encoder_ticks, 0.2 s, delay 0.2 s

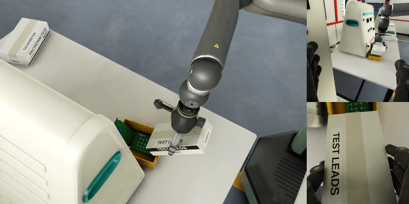R joints 118 65 -125 88 -82 7 -81, 513 -516 881, 1 -9 -100, -98 -19 1, 94, tips 0 -59 145, 23 53 147, 0 53 147, -23 53 147. L joints 29 33 -7 130 -60 -2 162, 504 19 1113, 37 -93 -7, -93 -37 -2, 126, tips 0 76 145, 23 -74 147, 0 -74 147, -23 -74 147. Torso joints 648. Camera 987 -334 1755, -50 -29 -81, -54 84 3
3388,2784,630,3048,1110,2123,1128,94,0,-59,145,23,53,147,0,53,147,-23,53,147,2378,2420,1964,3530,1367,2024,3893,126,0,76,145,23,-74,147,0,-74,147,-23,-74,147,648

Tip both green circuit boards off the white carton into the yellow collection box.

3392,2786,604,3056,1100,1989,1150,80,0,-49,146,23,47,147,0,47,147,-23,47,147,2378,2420,1964,3531,1367,2024,3893,126,0,76,145,23,-74,147,0,-74,147,-23,-74,147,648
